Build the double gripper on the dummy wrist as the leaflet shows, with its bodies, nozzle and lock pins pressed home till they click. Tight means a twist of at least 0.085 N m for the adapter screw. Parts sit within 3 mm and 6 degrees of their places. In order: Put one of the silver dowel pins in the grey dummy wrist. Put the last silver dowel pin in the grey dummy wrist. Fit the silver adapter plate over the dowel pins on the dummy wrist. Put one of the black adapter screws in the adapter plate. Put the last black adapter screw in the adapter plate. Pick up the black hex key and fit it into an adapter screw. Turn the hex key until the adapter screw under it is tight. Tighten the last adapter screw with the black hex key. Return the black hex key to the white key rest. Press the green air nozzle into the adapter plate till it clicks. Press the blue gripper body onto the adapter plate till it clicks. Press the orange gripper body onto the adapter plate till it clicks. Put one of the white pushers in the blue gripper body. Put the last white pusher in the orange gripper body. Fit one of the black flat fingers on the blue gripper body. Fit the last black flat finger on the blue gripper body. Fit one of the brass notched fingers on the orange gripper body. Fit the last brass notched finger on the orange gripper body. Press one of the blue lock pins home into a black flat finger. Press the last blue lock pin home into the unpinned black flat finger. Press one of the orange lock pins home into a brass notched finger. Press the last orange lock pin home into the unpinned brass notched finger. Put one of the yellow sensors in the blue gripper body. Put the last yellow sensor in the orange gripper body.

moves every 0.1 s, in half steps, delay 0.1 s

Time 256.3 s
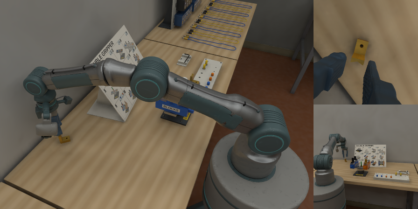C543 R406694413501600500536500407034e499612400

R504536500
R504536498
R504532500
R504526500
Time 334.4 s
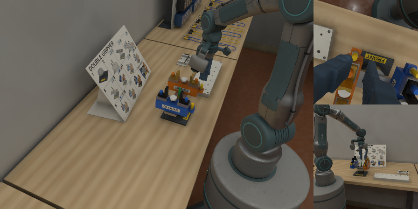C543 R553658466500600500461500408022e588548394

R465430426
R463440424
R463448426
R470462437
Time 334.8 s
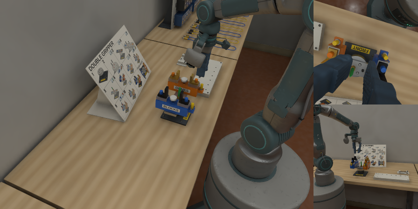C543 R545643449501600500461500408022e598548377

R479474450
R489488473
hold
R500500498
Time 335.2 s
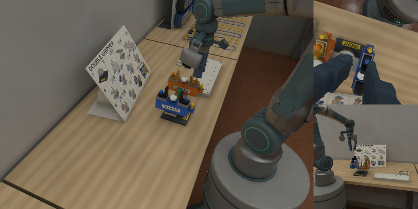C543 R542640443501600500461500408022e601548375

hold
R502498498500500500540
R502498498500500500540
R500498498500500502540
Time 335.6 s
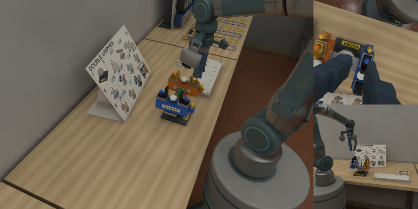C543 R542640443501600499461500408039e601548375

R500498498500500502540
R502496498500500500528
hold
R502498498
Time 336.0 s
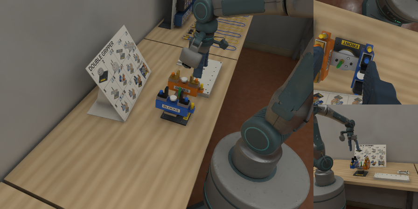C543 R541640443500600499461499408062e601548375

hold
hold
hold
hold
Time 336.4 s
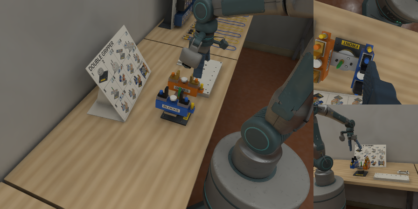C543 R541640443500600499461499408090e601548375

hold
hold
hold
hold
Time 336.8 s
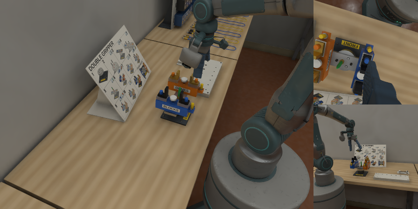C543 R541640443500600499461499408090e601548375

hold
hold
hold
hold
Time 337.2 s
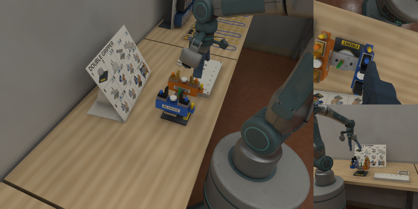C543 R541640443500600499461499408090e601548375

done
